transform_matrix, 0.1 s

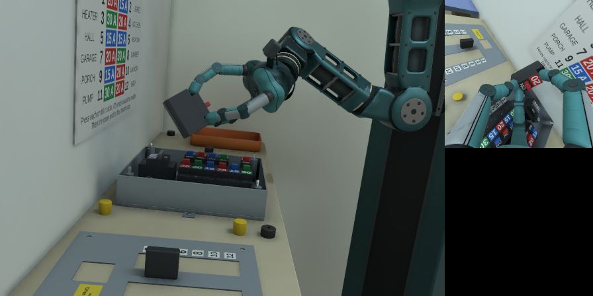R 455 -85 182, 85 -20 -49, -14 -98 15, 27, tips 0 -9 152, 41 24 154, -8 5 153. Base. Camera 901 513 300, -61 -76 -23, -79 60 10
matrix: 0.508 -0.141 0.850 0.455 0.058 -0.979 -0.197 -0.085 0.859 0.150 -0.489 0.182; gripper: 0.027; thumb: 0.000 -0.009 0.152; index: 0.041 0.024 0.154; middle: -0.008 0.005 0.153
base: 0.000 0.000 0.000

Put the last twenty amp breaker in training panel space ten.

matrix: 0.463 -0.363 0.809 0.455 -0.384 -0.904 -0.186 -0.084 0.799 -0.225 -0.558 0.182; gripper: 0.012; thumb: 0.000 -0.005 0.151; index: 0.023 0.014 0.150; middle: -0.003 0.002 0.151
